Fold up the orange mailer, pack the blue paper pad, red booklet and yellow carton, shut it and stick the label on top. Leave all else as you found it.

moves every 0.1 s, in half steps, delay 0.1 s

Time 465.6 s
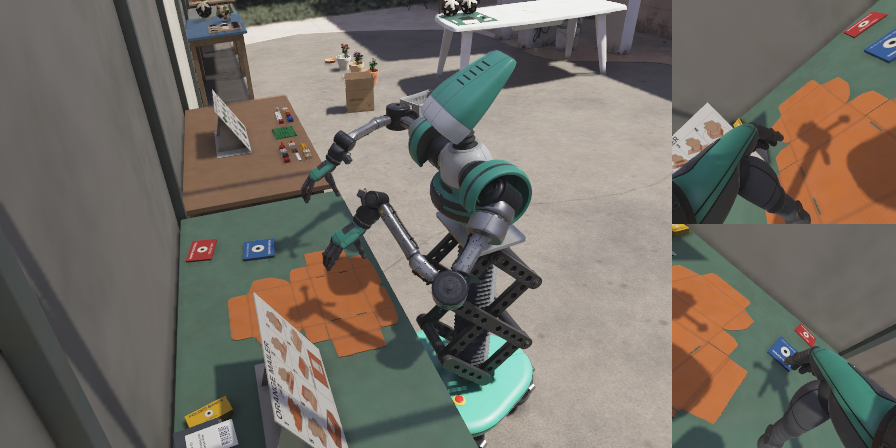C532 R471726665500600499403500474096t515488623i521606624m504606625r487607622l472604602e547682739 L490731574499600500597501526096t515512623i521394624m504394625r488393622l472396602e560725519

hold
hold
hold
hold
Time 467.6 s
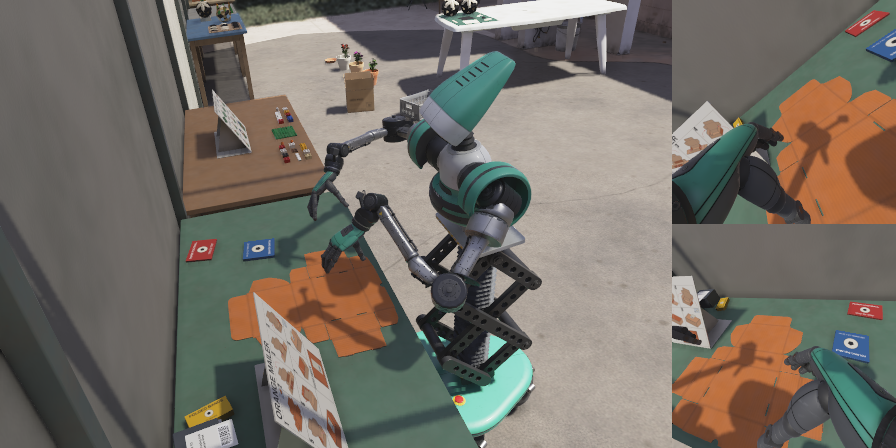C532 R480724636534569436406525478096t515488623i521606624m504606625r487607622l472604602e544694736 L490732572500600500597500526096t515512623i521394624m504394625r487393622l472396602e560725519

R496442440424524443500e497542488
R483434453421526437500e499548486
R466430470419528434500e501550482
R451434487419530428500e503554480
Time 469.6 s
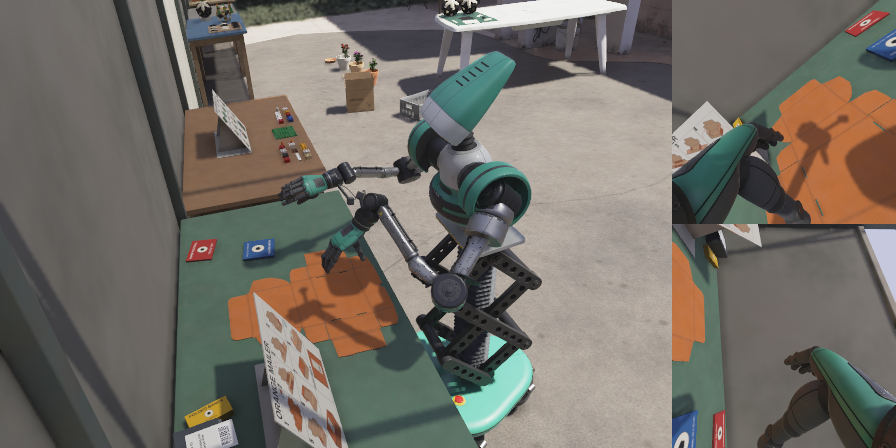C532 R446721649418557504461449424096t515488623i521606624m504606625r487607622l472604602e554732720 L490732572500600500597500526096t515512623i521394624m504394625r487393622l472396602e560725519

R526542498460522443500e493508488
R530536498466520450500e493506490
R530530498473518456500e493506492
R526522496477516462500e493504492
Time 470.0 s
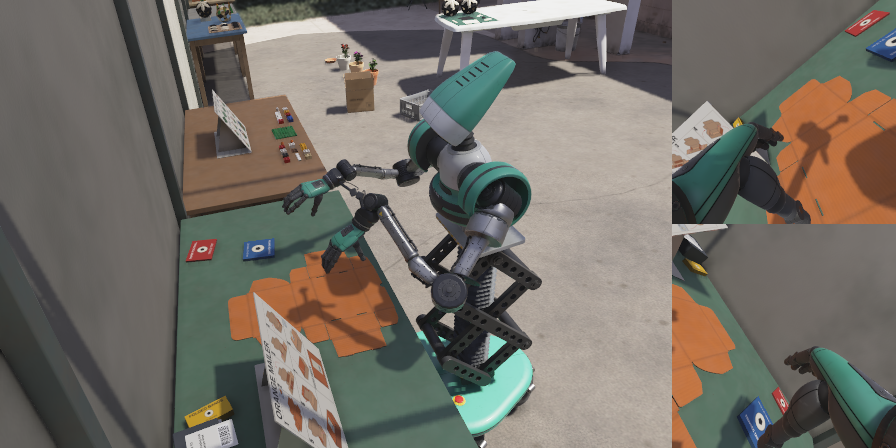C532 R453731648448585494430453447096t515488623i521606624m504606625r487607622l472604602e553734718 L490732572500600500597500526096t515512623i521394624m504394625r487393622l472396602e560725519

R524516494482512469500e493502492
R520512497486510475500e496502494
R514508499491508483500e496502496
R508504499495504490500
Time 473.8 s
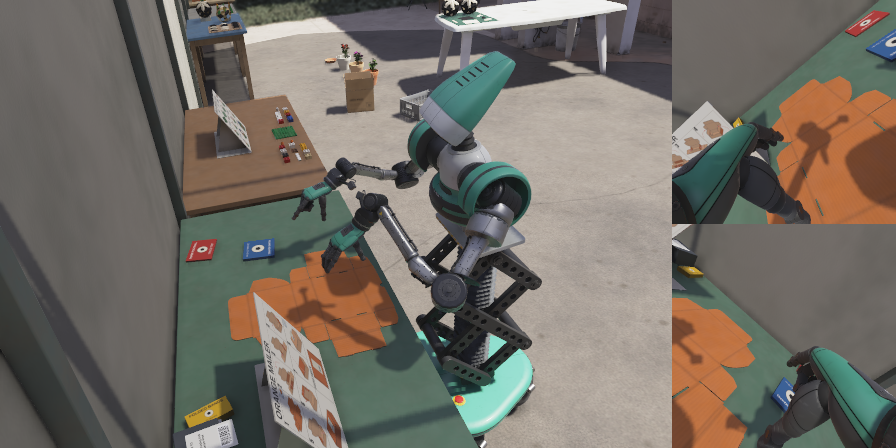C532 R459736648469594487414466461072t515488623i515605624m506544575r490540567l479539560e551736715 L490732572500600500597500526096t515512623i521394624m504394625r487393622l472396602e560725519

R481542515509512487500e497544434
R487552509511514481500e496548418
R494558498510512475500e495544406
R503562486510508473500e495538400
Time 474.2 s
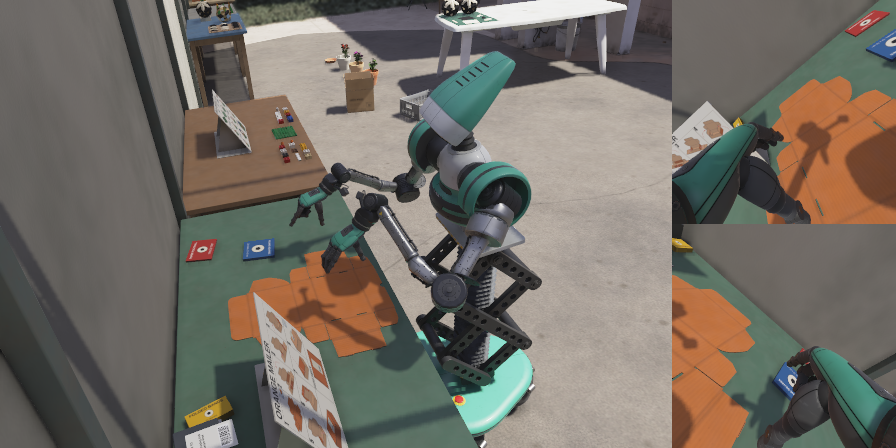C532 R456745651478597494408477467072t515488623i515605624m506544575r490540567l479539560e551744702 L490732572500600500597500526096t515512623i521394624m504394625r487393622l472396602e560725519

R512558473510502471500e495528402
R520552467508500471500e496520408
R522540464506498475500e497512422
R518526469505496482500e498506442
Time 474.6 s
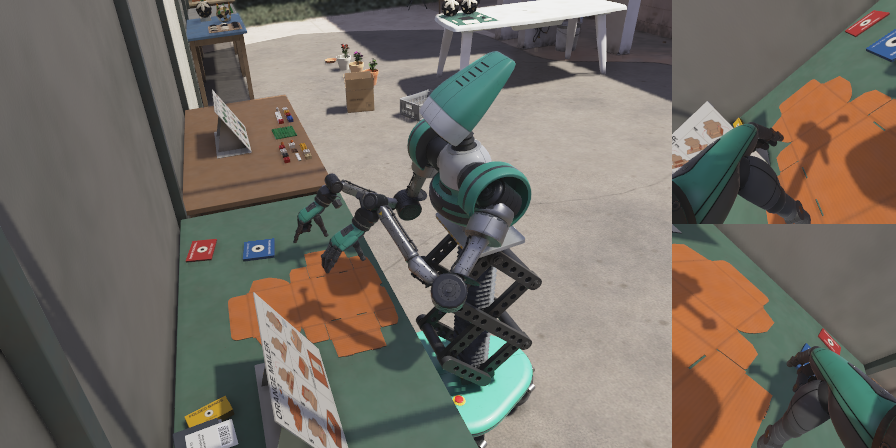C532 R458758646499600501405499469072t515488623i515605624m506544575r490540567l479539560e550751681 L490732572500600500597500526096t515512623i521394624m504394625r487393622l472396602e560725519

R513514479501496488500e498500466
Re499500486
hold
hold
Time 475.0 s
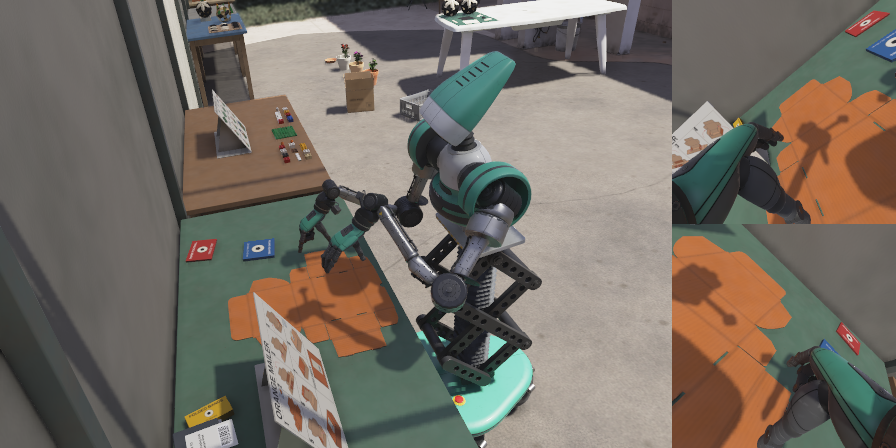C532 R461762642508600502406509467072t515488623i515605624m506544575r490540567l479539560e549752672 L490732572500600500597500526096t515512623i521394624m504394625r487393622l472396602e560725519

hold
hold
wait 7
R502530500e510500525 L516472473522498492500
R502558500e516500551 L534448441543496485500e545488455
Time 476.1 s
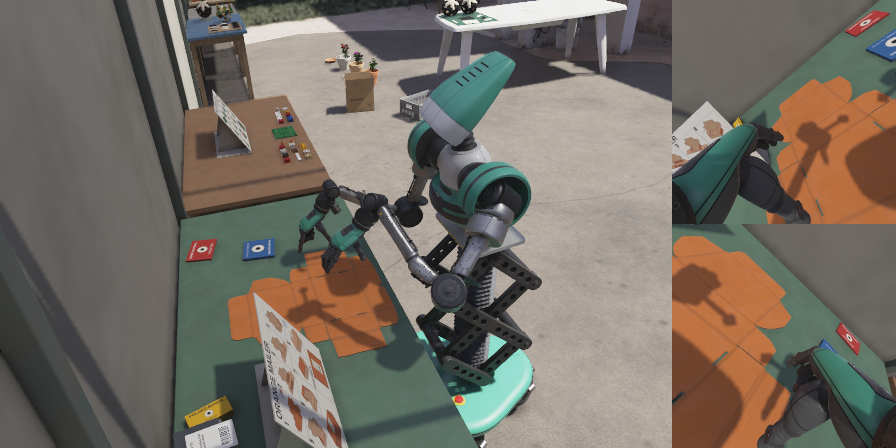C532 R461762642508600502406508467072t515488623i515605624m506544575r490540567l479539560e549752672 L490732572501600502597499526096t515512623i521394624m504394625r488393622l472396602e560725519

R504556502e514498551 L541442423551496482500e565466429
R504542500e512500529 L538452417549498483500e573462429
R502532500 L527480406539500485500
R502526502 L513518401525502488500
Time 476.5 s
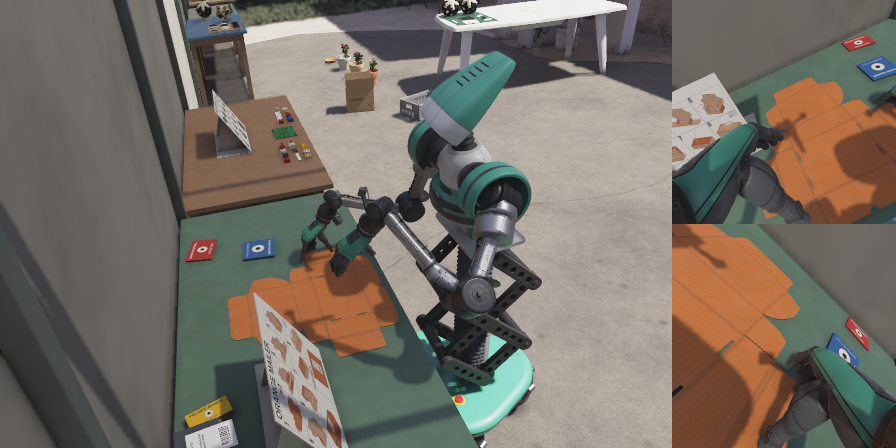C532 R462774642508600503406509467072t515488623i515605624m506544575r490540567l479539560e552752681 L498721557512592537595478524096t515512623i521394624m504394625r488393622l472396602e572720506

R500514502 L494556416504504494500
L479584435484506501500
R500508502502500498500 L469598452472508506500
L463604464467508508500e511524513
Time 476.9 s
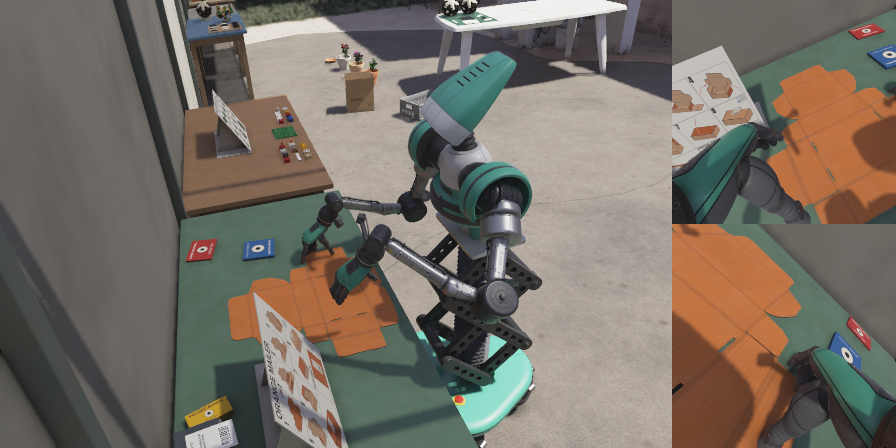C532 R462775642507600502406507467072t515488623i515606623m506544575r490540567l479539560e554752682 L496734540516592536595475521096t515512623i521394624m504394625r487393622l472396602e584720502

L462606473461508509500
L463606481461508511500
L471600486467508510500
L479594491476506508500
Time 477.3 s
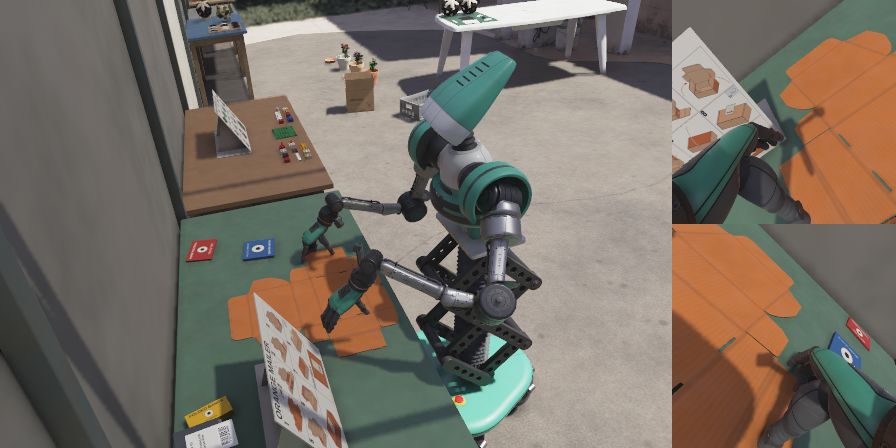C532 R462775642507600502406507467072t515488623i515606623m506544575r490540567l479539560e554752682 L489757533511599510597487520096t515512623i521394624m504394625r487393622l472396602e585724504

L488580497486502505500
Ri501499500 L496564500
L500548504
L500534502
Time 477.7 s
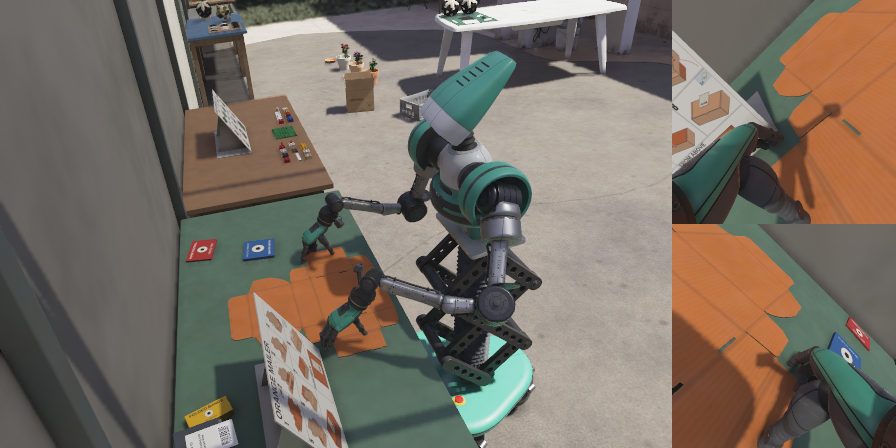C532 R462775642506600502406507467072t515488623i515606623m506544575r490540567l479539560e554752682 L487773532509600502598491519096t515512623i521394624m504394625r488393622l472396602e587728507

R500506500 L500518502
Ri500497501 L500510502
Ri500495502
Ri500493502 L500508500
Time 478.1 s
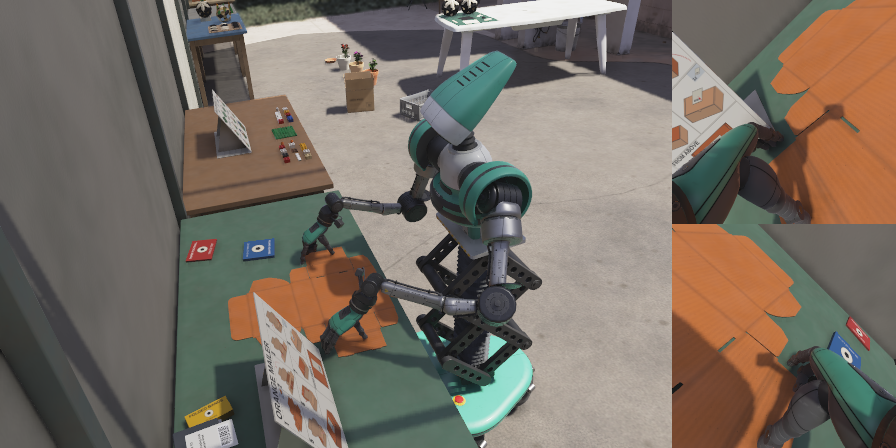C532 R462775642507600502406507467073t515488623i515606623m506544575r490540567l479539560e554752682 L487775532507600501598493519096t515512623i521394624m504395625r488393622l472396602e588730508

Ri501492502 Lm500498501
Ri501491503
Ri501490503 Lm500498501
Ri501489503
Ri500488503 Lm501497500
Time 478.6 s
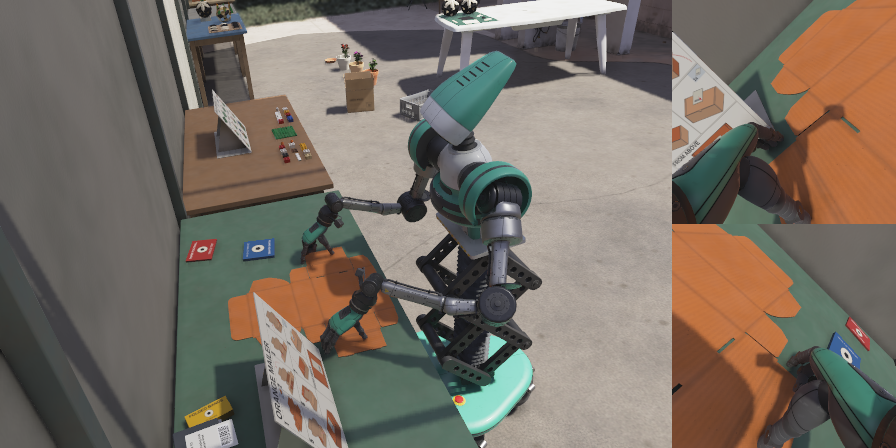C532 R462775642506600502406507467072t515488623i515604624m506544575r490540567l479539560e554752682 L487775532507600501598493519096t515512623i521394624m504395625r488393622l472396602e588730508

Ri500488503
hold
Lm500496500
Ri501490502
hold
Lm500496500
hold
Lm500495500
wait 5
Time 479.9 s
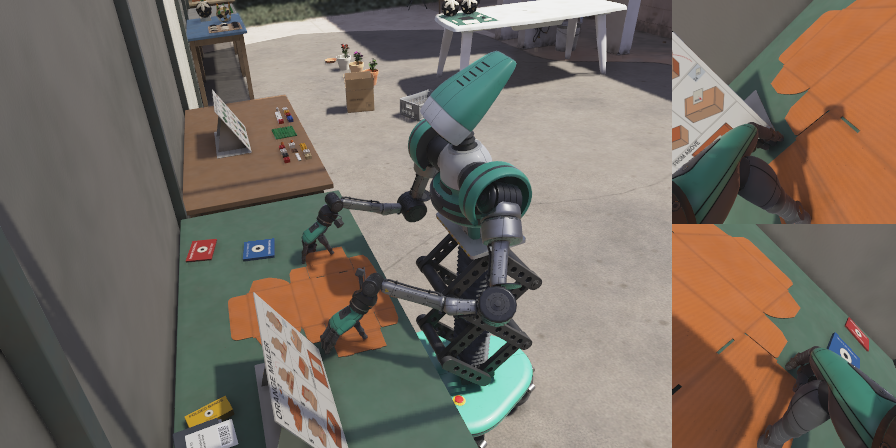C532 R461775642506600502406506467069t515488623i515599625m506544575r490540567l479539560e554752682 L487775532507600501598493519096t515512623i521394624m504393625r488393622l472396602e588730508

hold
hold
Lm500498500
hold
Lm500499500
hold
hold
Lm500500501
hold
hold
hold
Lm500501500
hold
hold
hold
Lm500502501
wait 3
Lm500503502
hold
R514510505 L512508505
R531510510 L531508510
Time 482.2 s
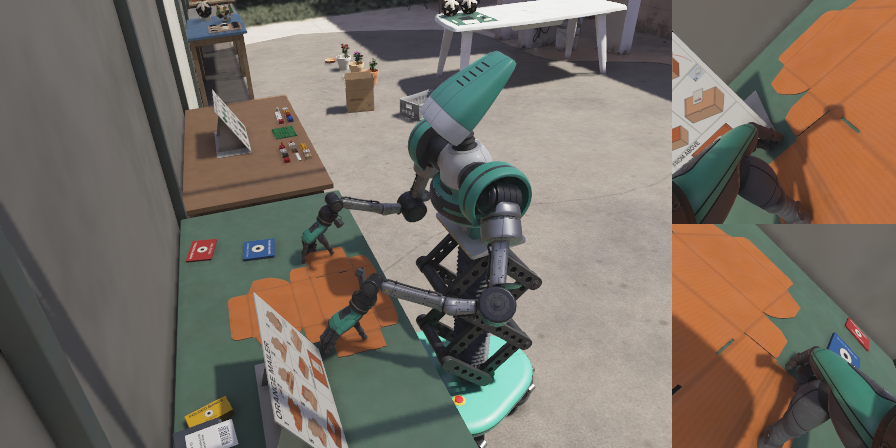C532 R462775642506600502406506467069t515488623i515599625m506544575r490540567l479539560e554752682 L487775532507600501598493519096t515512623i521394624m504392625r488393622l472396602e588730508

R545510515 L545508513m500505501
R553510516 L553508516m500508501
R557510518 L557508516m500509501
R555510516 L557508516
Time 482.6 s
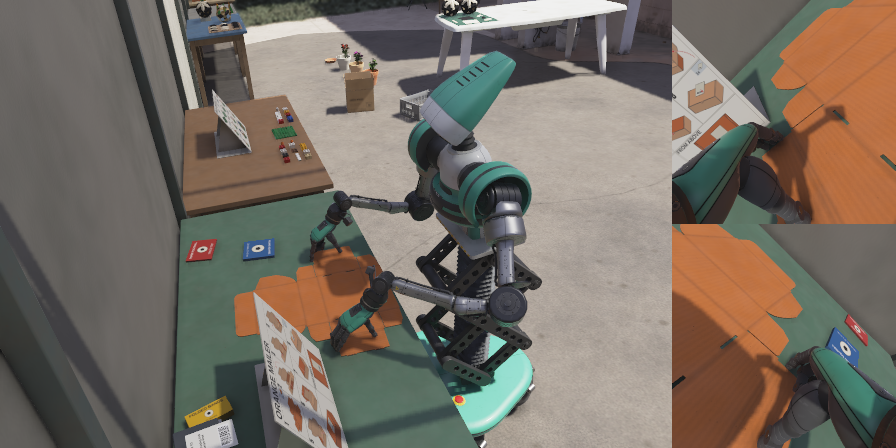C532 R470775645506600502406506467069t515488623i515600625m506544575r490540567l479539560e561753685 L496775534506600501598494519096t515512623i521394624m504391625r488393622l472396602e595728506

R541510511 L541508513m501508502
L521506507m501508502
hold
Ri501491502
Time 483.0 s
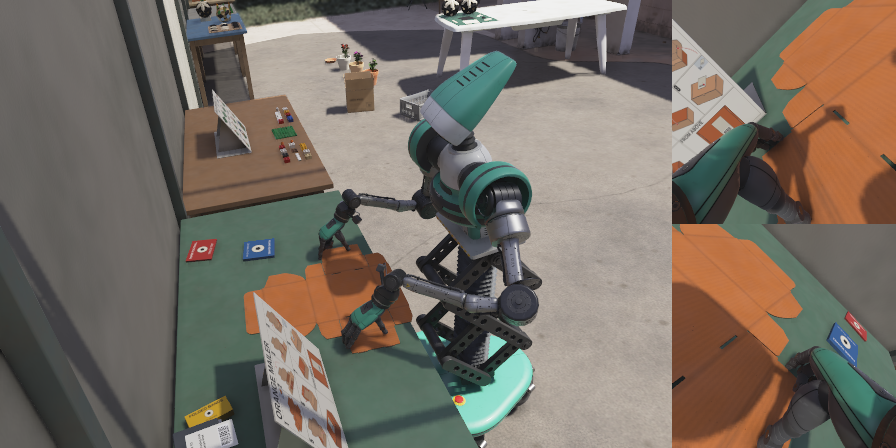C532 R477775646506600502406506467069t515488623i515600625m506544575r490540567l479539560e569753687 L502775536506600501598494519096t515512623i521394624m504393625r488393622l472396602e601726504

R504510502
hold
hold
Lm500507501
hold
hold
hold
hold
hold
hold
Lm500506502
hold
hold
hold
hold
hold
hold
hold
hold
Lm500505501
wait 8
Lm500504500
hold
hold
hold
hold
Lm500505502
L502508502502500496500
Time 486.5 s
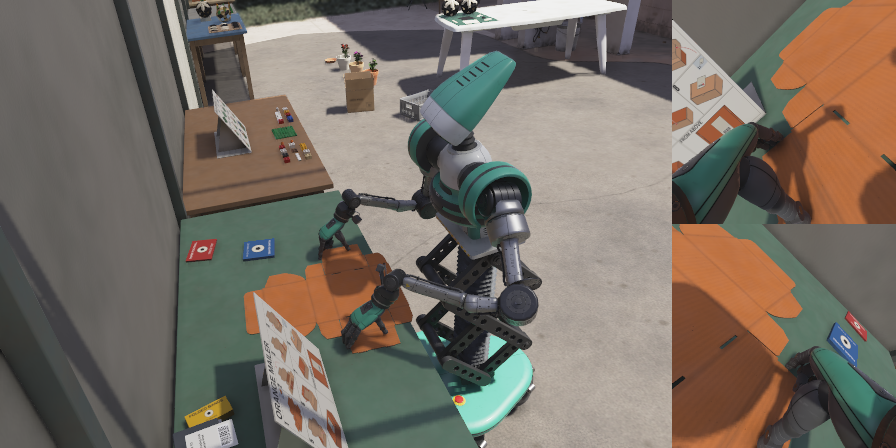C532 R477775646506600502406506467069t515488623i515600625m506544575r490540567l479539560e569753687 L502775536506600501598493519096t515512623i521394624m504394625r488393622l472396602e601726504

hold
hold
Lm500504501
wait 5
Lm500503502
hold
Lm501503502
Lm501503501
hold
hold
hold
hold
Lm500502501
hold
hold
R496478498502500496500t500502501i500488503 L496476500502500496500
R494450494498498498500t500508501i500488501 L488440499502504496500m500502500
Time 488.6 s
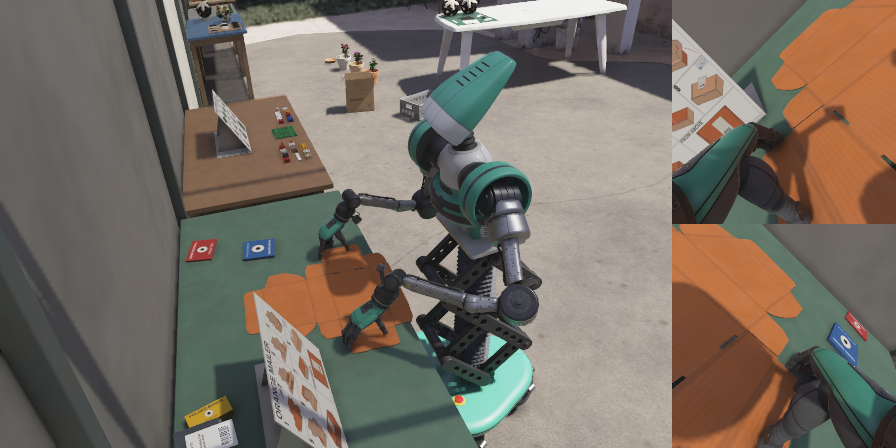C532 R477775646506600502406507467069t515488623i516599625m506544575r490540567l479539560e568753687 L502775536507600501598493519096t515512623i521394624m504394626r488393622l472396602e601726504

R513450487486482499500t500511501i499504499 L472406504505516492500m500500499
R542474477474466498500t500514501i500510498 L467394512509530483500m500498499
R566492467470460500500 L465394520513542481500
R577502458470460506500t500505497i500503499 L466402528515548481500
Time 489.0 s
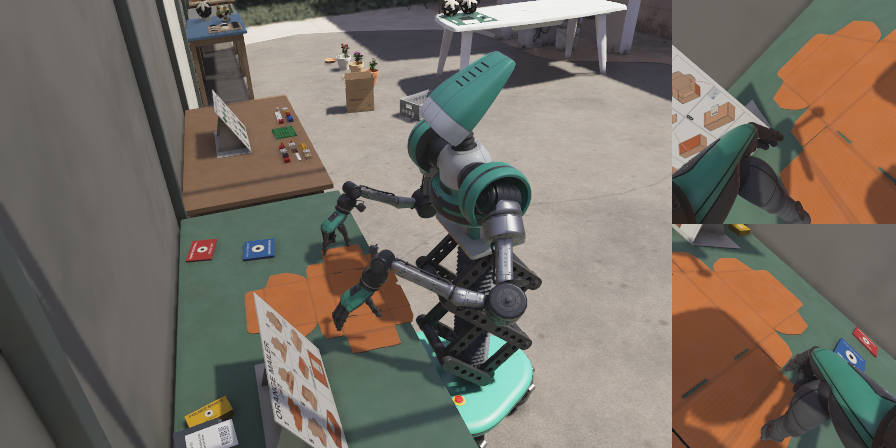C532 R482767642507599491413502452055t515501625i515599626m506544575r490540567l479539560e568753689 L497755538515599504599485503096t515512623i521394624m504395625r488393622l472396602e592723502

R588508446471462516500t500506493i500501500e597490509 L470418534513552485500
R594510437474466524500t501511485e611482504 L475436538511554489500
R594512433478472530500t502512491i500495501r500500499e614466518 L481460541510554493500
R593512431482480535500t501514501i500479502m500500497r500500498l500500498e603450539 L487478547506554500500
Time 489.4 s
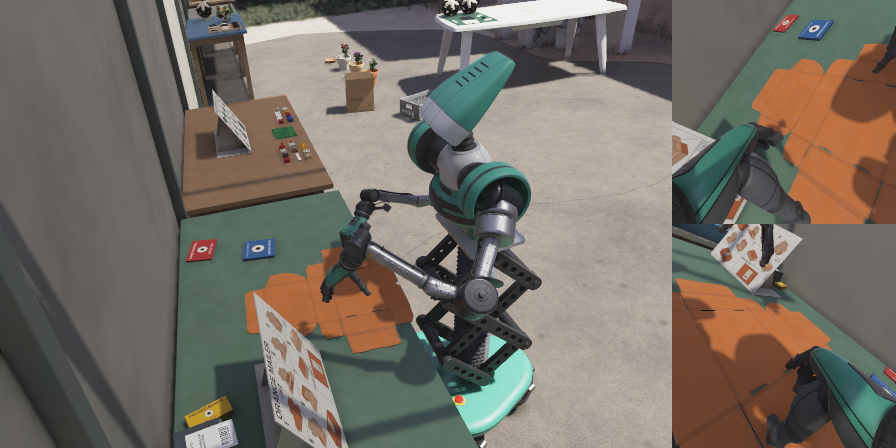C532 R501768629499596473430479431045t516512615i515601625m506544575r490540567l479539560e588750691 L491739545527596504590476463096t515512623i521394624m504394625r488393622l472396602e574720505

R595514429485486539500t499497503i500497500m501500500r500501500l501500500e601440535 L492498553504554506500
R598516433485488539500t499498492i500498498l500500501e594436525 L496516556505554508500
R601518457488492531500t499493493i500498490m500500501r500500501l500500501e581426534 L500532556503552514500
R601522483493496519500t500498493i500492489e560422550 L506548558503552518500
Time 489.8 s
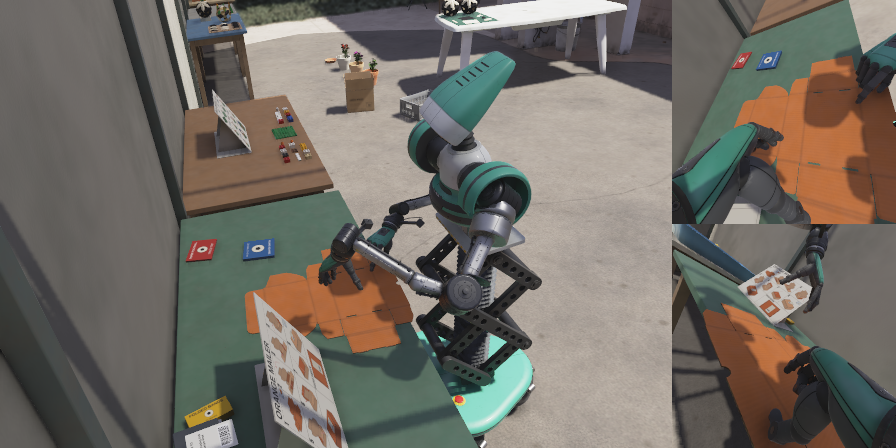C532 R521771614476589461447454429037t516516612i515591626m507544574r490540566l479539560e610738697 L490739557523597497568481430096t515512623i521394624m504394625r488393622l472396602e565720510

R564514498497500508500t500500496i501490483e529450538 L510562561503550520500
R522506500t500509497i500490501m500500499r500500498l500500499 L514574563504548524500
Rt500502499i500501500m500500501r500500499l501500500 L516586559502546524500
Ri500499498 L513588549502540524500
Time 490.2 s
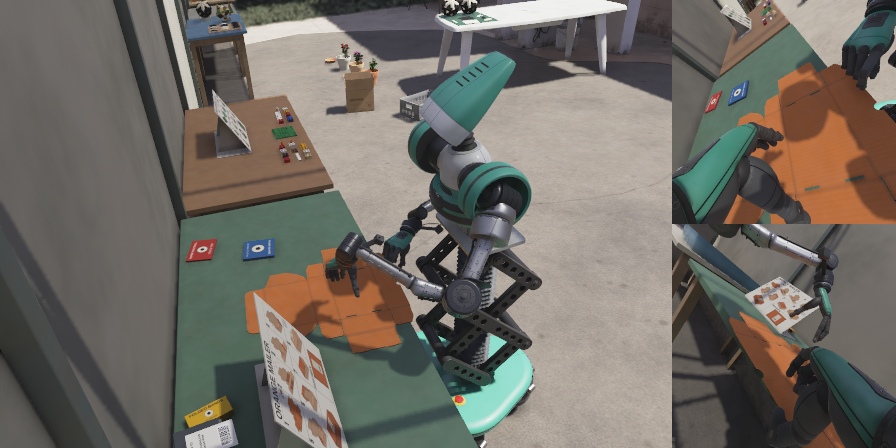C532 R532773613471587459450450430028t516518607i515578615m506544574r490540566l479539559e619728704 L492754570505600493540492409096t515512623i521394624m504394625r488393622l472396602e567726514

Rt500506499i501491492m500500499r500500499l500500499 L510586533503526516500
Rt500498500i500502498m500500499r500500501l500500501 L507580516503512508500
Rt500500499i500501498 L502564506500504504500
Rt500495500i500505497m500500501l500500501 L500550502
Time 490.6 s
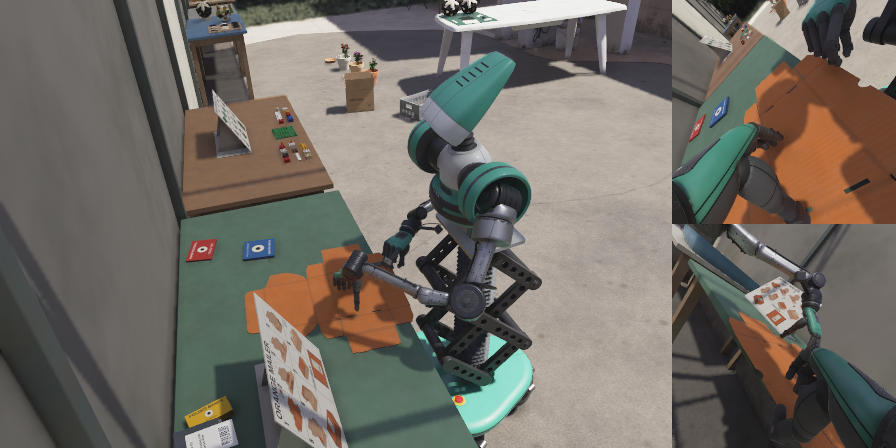C532 R531773613471587459450450429026t516519607i516576611m506544573r490540566l479539559e618728704 L493772576495600494525496403096t515512623i521394624m504394625r488393622l472396602e572733517

L500540500500500500500
L502538498
L502538496m499498501
hold
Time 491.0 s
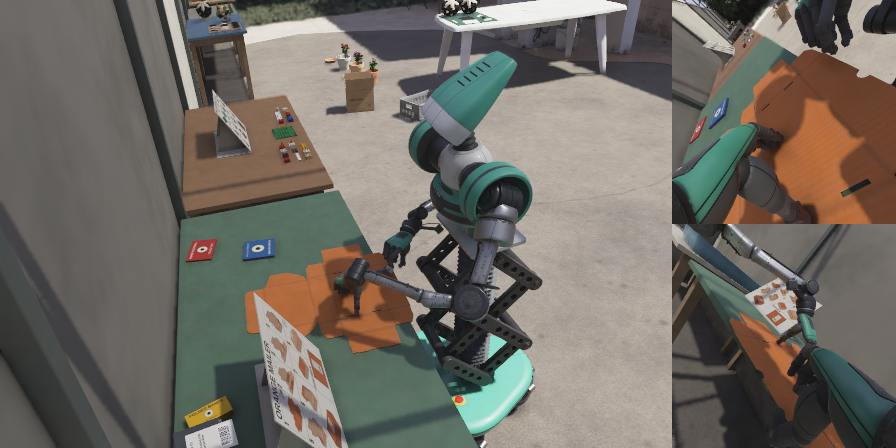C532 R532773613471587459450450429030t516516607i516579608m506544574r490540566l479539560e618728704 L493776576491600498524500403096t515512623i521394624m505396623r488393622l472396602e574734518

Lm499498503
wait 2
Lm499497503
R494500498 Lm498496504
R492500499
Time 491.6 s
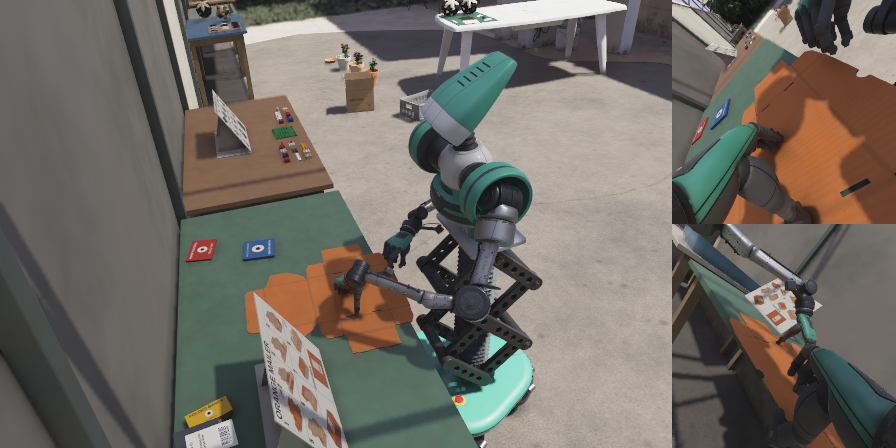C532 R532773613471587459450450429031t516516607i516579607m506544574r490540566l479539560e618728704 L493776576491600499524501403096t515513623i521394624m505396624r488393622l472396602e575735518

L502534498m498495503
R494502500 Lt500499500m498494503
hold
Lm498493502
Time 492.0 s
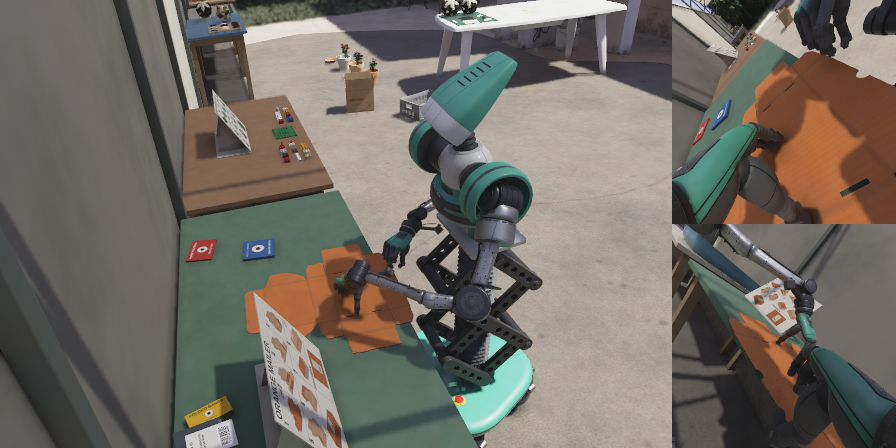C532 R531773613471587459450450429031t516516607i516579607m506544574r490540566l479539560e618728704 L493776576490600500524502403096t515512623i521394624m504396626r488393622l472396602e575735518

R494500500 L500528498489500493500
L500508500492500495500m498492501
L504492502492500495500
L512486503487500493500t501500500m499494499
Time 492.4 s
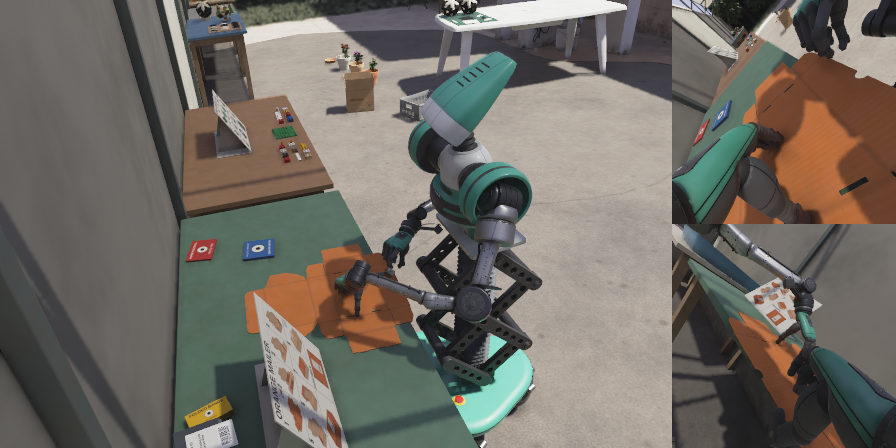C532 R531773613471587459450450429031t516516607i516579607m506544574r490540566l479539560e618728704 L493775576491600500523503403096t515512623i521394624m503391627r488393622l472396602e576735517

L516490501487500493500m501499499
L512508499m501503499
L506526498t500501500m502505499
L502534498m501505499
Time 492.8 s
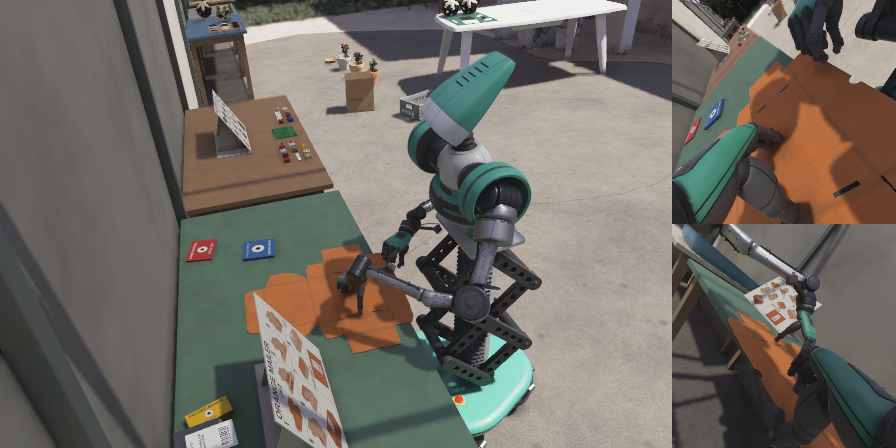C532 R531773613471587459450450429031t516516607i516579607m506544574r490540566l479539560e618728704 L495775576493600495523497403096t516512623i521394624m503389625r488393622l472396602e575734517

L502538498m501506500
L502536498m501507502
Lt500499500m501507503
Lm501508504
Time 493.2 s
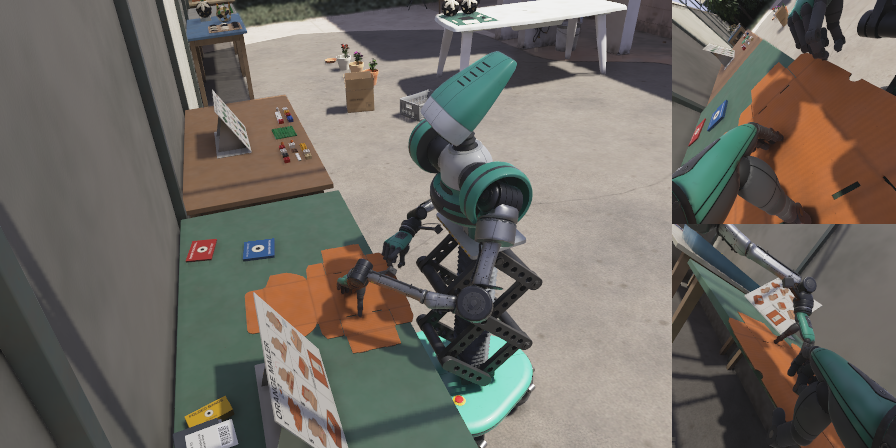C532 R531773613471587459450450429031t516516607i516579607m506544574r490540566l479539560e618728704 L495776577491600499523501403096t515514622i521394624m503390623r488393622l472396602e576735517

Lt500498501m501509504
L504532496
Lt500497501m502510505
Lm502511505
R498514498 Lt500496501
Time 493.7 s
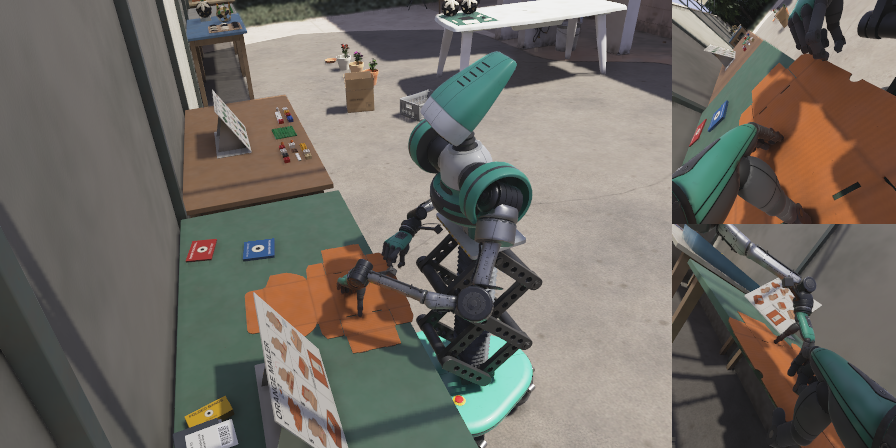C532 R531773613471587459450450429031t516516607i516579607m506544574r490540566l479539560e618728704 L495776577491600499523501403096t515514622i521395624m503390623r488393622l472396602e577735517

R502540498 Lm502512504
R496548496
R475532492 Lt500496501m501513504
R463504491498500502500 Lm501513504
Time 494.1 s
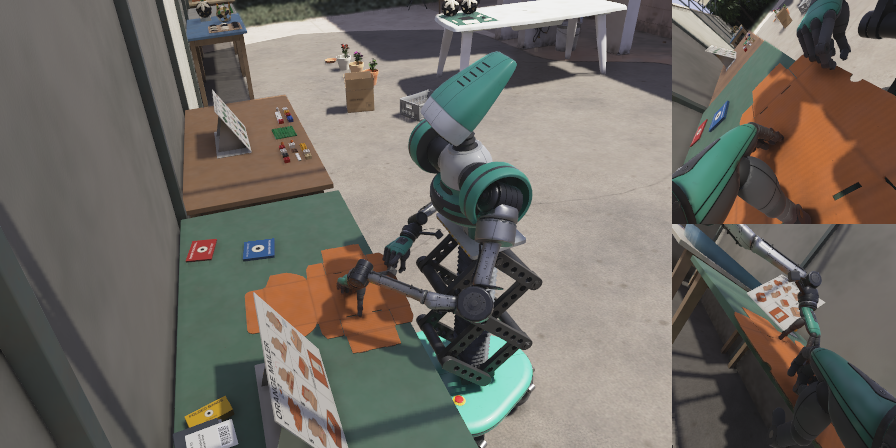C532 R531779612471587459450450429031t516516607i516579607m506544574r490540566l479539560e615730705 L495776577491600500523502403096t515513622i521395624m504391624r488393622l472396602e577735517

R463478493490498507500 Li500499499m501514504
R470456494485496511500 Lt500495501
R474442498481494513500 Lt500494502m501515505
R470438496483492511500 Li500500501m502515505
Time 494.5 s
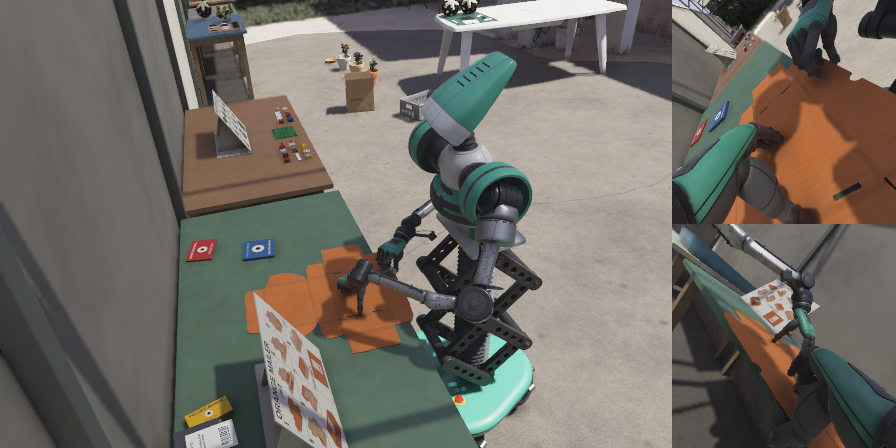C532 R525776610468582453453443432031t516515607i516579607m506544574r490540566l479539560e607733709 L495776577491600500523502403096t515513622i521394624m504391624r488393622l472396602e577735517

R455442491492490505500e457514511 Lt500494502i500500501m502516505
R439452486502490498500t497502499e470538470
R427468485510492493500t496503499 Lt500496500
R421490490517492491500t495503499
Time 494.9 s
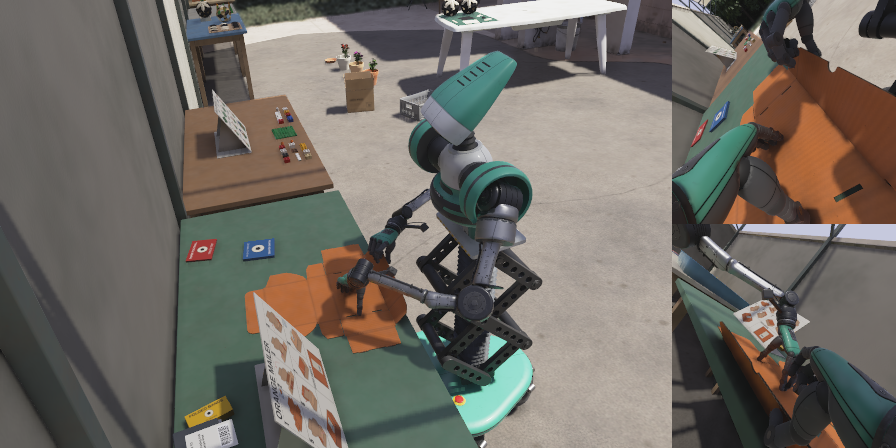C532 R518764609468578446460437433032t519514608i516579607m506544574r490540566l479539560e597736712 L495776577490600500523502403096t515510623i521394624m504392626r488393622l472396602e577735517

R419510494523490488500 Lt501498500m502516503
R426524497523492486500t494502499 Lm502517503
R440530498521494488500
R456530497518496493500t495500499 Lm501517503
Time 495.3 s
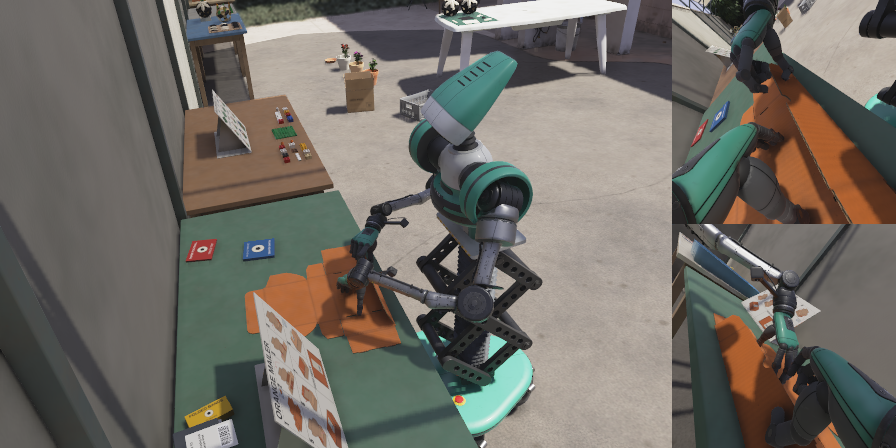C532 R504765607478587456461451422030t517516607i516579607m506544574r490540566l479539560e583746704 L495776577490600500524502403096t515511623i521396625m504392626r488393622l472396602e577735517

R472524496514498495500
R480520497t495499500 Lt501497501m502517503
R486516499 Lm503517502
R494508500496500500500 Li500498499
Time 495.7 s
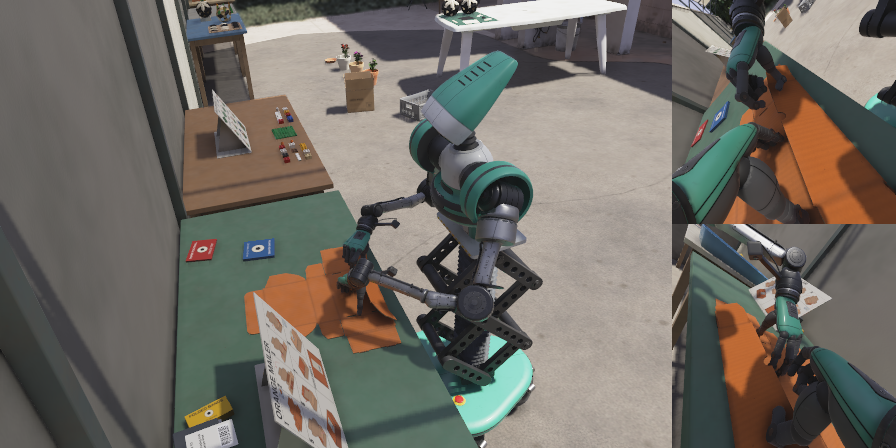C532 R499768607482592464460460417029t517517606i516579607m506544574r490540566l479539560e575748701 L495776577490599500524502403096t514510623i521396625m502393625r488393622l472396602e577735517

R508494503488502505500t494498500 Li500497499
R523484506485502509500 Lt502497500
R534480504483504509500t496497500 Lm503517503
R540482501481506509500e563478518 Li500497499
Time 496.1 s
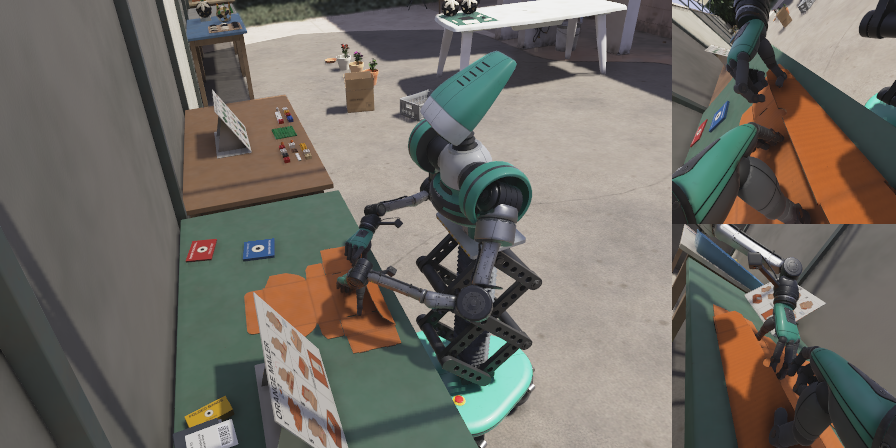C532 R502765608479588458460453421030t513517607i516579607m506544574r490540566l479539560e580746703 L495776578491600499523502403096t516511623i521395624m504393624r488393622l472396602e577735517

R542488499483506509500t500498500e561474518 Lt501496501
R538496499484504507500t502499500e548472523 Li500501500m503518504
R534502500488504505500e532472526
R528502500490496505500t503500500e501470542
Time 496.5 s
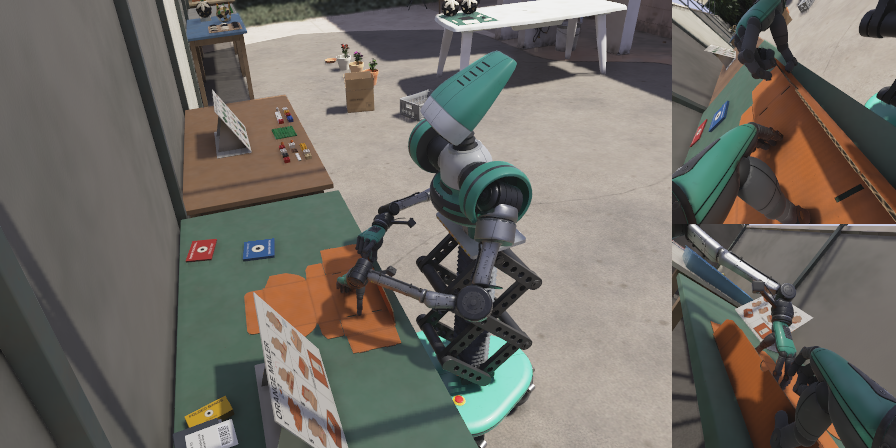C532 R511762608471581448461441429032t512514607i516579607m506544574r490540566l479539560e593741708 L495776577491600499524501403096t516510623i521393624m504393624r488393622l472396602e576735517

R526496500492480505500t503501500e447462572 Lt500497501
R522492500494466502500e392450590
R516490501498454500500e390460564 Lm503519504
R506478498500448498500e411482524
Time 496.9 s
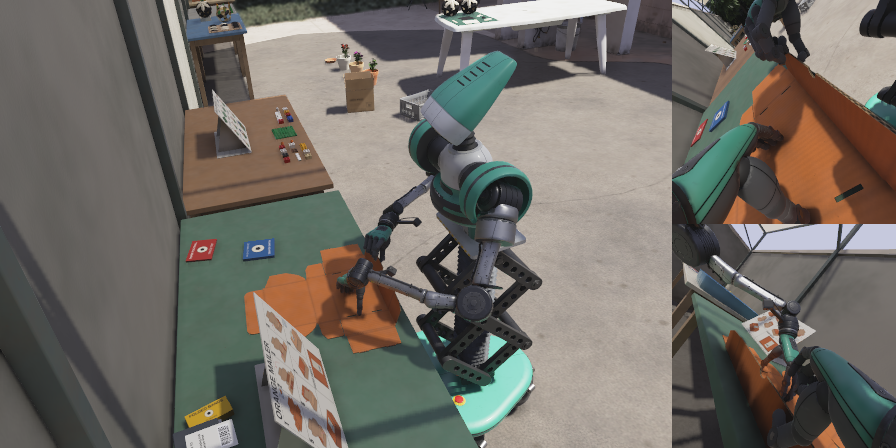C532 R518761608476576440472436429031t516515607i516579607m506544574r490540566l479539560e583733721 L495776577490600499524502403096t516510623i521394624m504393625r488393622l472396602e577735517

R493452490500446498500e418504496
R463448489500452498500e410518474
R419466488504466498500
R392490498510480499500 Lm502519503
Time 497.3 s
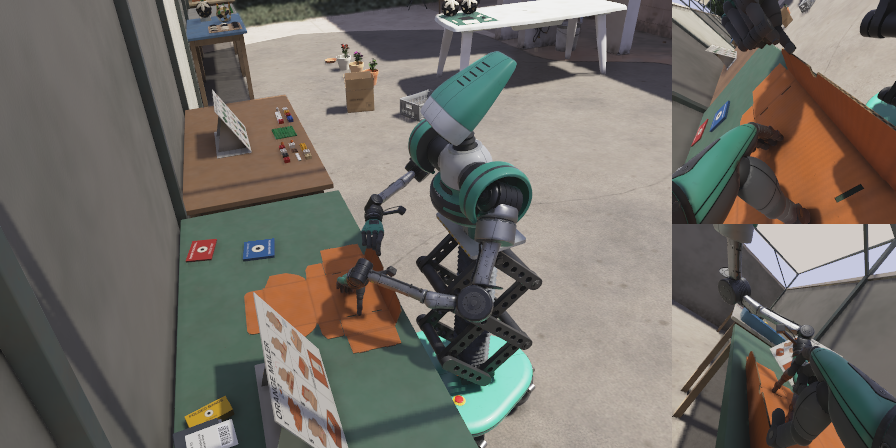C532 R517753607499577436500436423031t516515607i516579607m506544574r490540566l479539560e564732723 L495776577490600499524502403096t516509623i521394624m504393625r488393622l472396602e577735517

R387512522522488500500
R393526542532492502500 Lm502519503
R393530550536494503500
R393532552536494505500 Lt499497500
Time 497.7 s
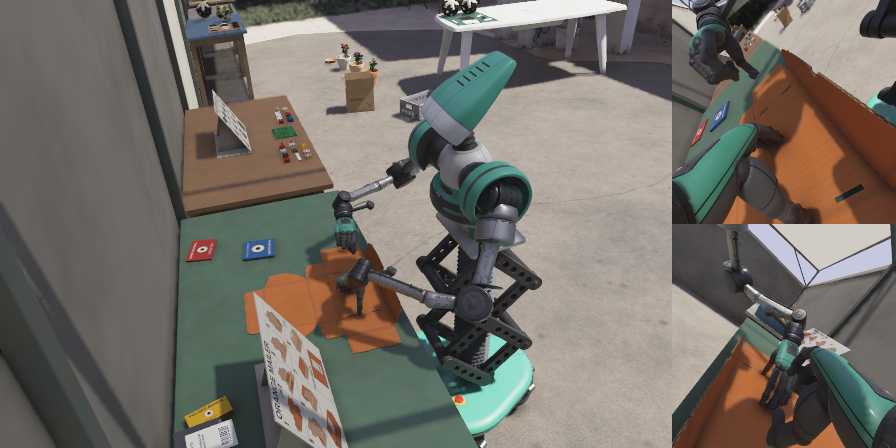C532 R495755612506586449510448415031t516515607i516579607m506544574r490540566l479539560e545733715 L495776578490600500524502403096t516510623i521394624m504393625r488393622l472396602e577735517

R395534549536494505500
R399536547536494505500 Lt499497501
R405542545534494504500
R422554536526496504500
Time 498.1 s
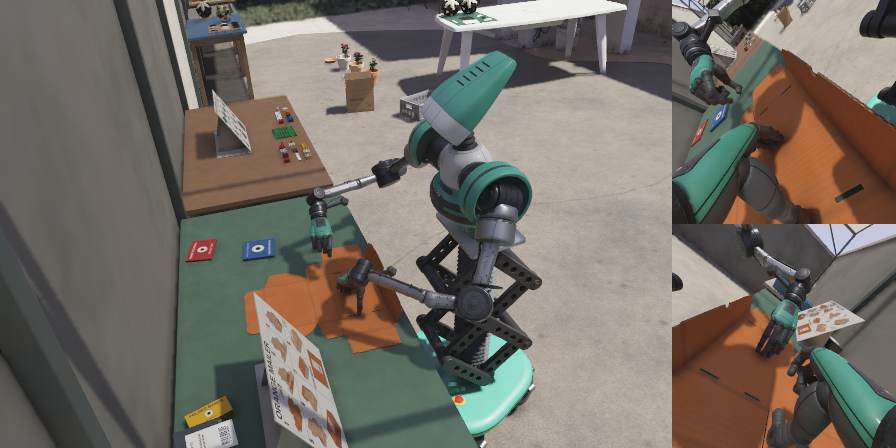C532 R473762624504596473516473405031t516515607i516579607m506544574r490540566l479539560e530728708 L495776578490600500524502403096t516510623i521394624m504393625r488393622l472396602e577735517

R455570519516498503500 Lm502519503
R482572505
R496558498
R499536492 Lt499498500
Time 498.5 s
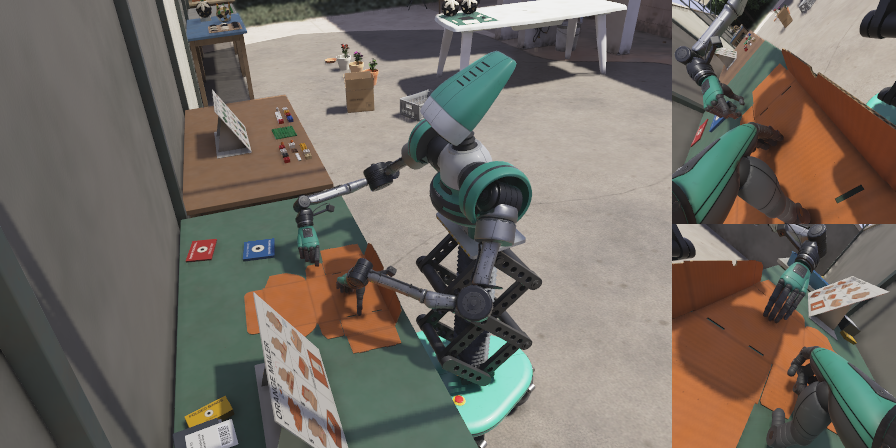C532 R462775630504599486518485403031t516515607i516579607m506544574r490540566l479539560e524728700 L495776578490600500524502403096t516510623i521394624m504394625r488393622l472396602e577735517

R503520482
R504514476
R504514474
R504514476 Lm503519503
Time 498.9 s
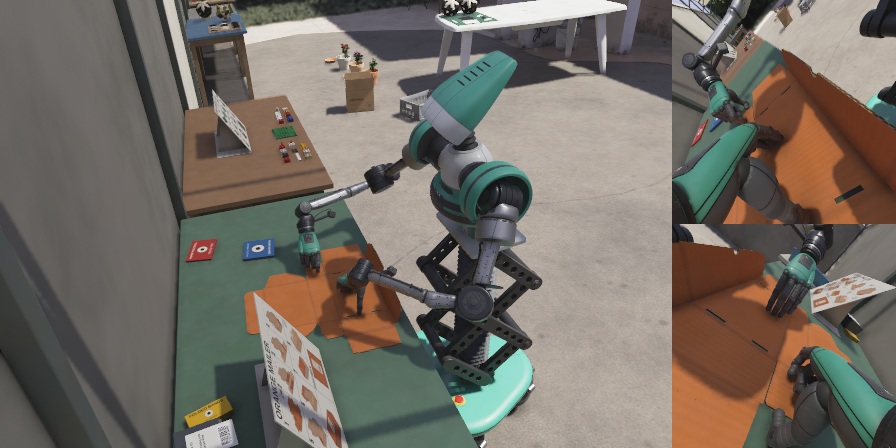C532 R462779628502599487518486403032t516515607i516579607m506544574r490540566l479539560e524729698 L495776578490600500524502403096t515510623i521394624m503394625r488393622l472396602e577735517

Rt500503499
Lt500497500
Rt500503499 Lt500497501m502514504
Rt500503499 Lm502513504
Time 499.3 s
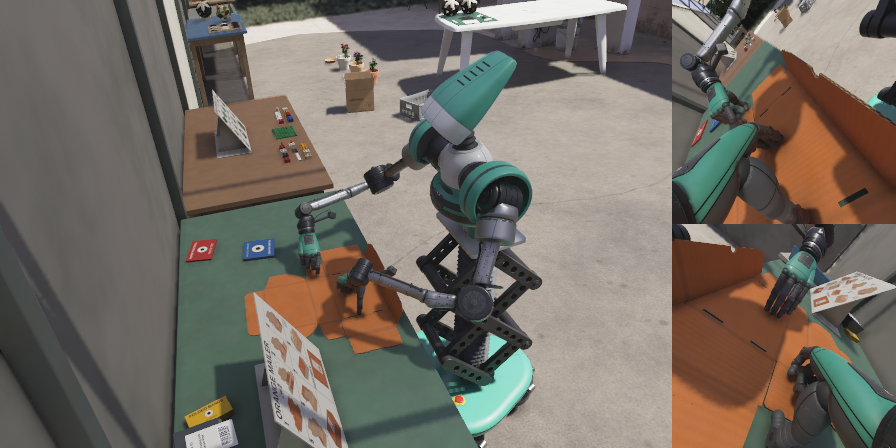C532 R462779626502599487518487402033t516514607i516579607m506544574r490540566l479539560e523729698 L495776578490600499524502403096t515510623i521394624m504397625r488393622l472396602e577735517

Rt500504499
Lm502511503
Lt501498500m502510503
Lm502509503
Lm502508503
Lm502507503
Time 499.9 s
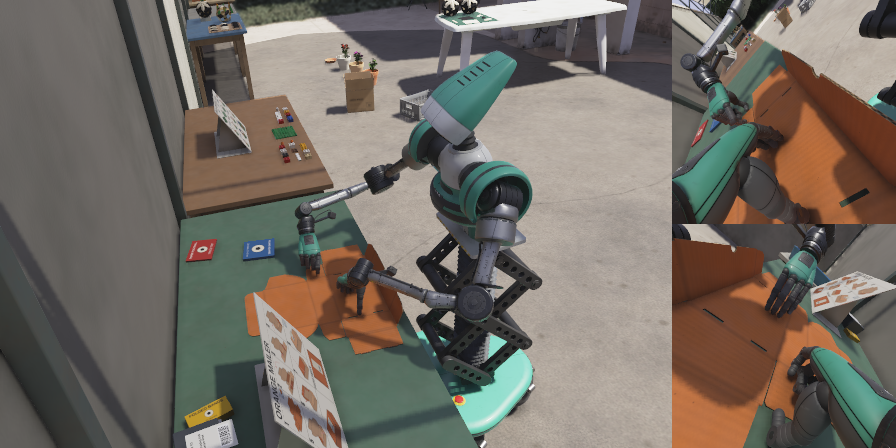C532 R462779626502599487518487402032t516515607i516579607m506544574r490540566l479539560e523729697 L495776578490600500524502403096t515508623i521394624m505398626r488393622l472396602e577735517

Lm502506503
Rt500504499 Lm502505503
hold
Lm501504503
Lm501503503
Lm501502503
hold
Lm501501503
Lm501500503
Lm501500502
Lt501500500m501499502
Rt500505499
Lm501498502
